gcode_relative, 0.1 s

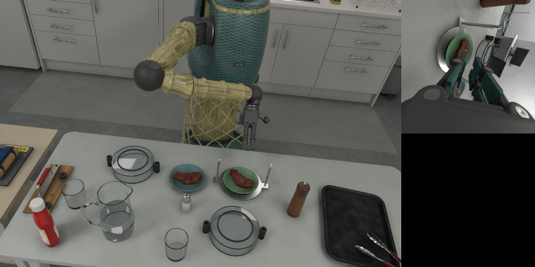R 640 -47 134, 77 -19 -61, 56 -27 79, 16. Base. Camera 1621 -478 1071, -74 16 -65, 16 99 7

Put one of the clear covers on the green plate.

G91 G1 X19.5 Y2.6 Z18.9 A4.5 B2.4 C-2.8 S16.0
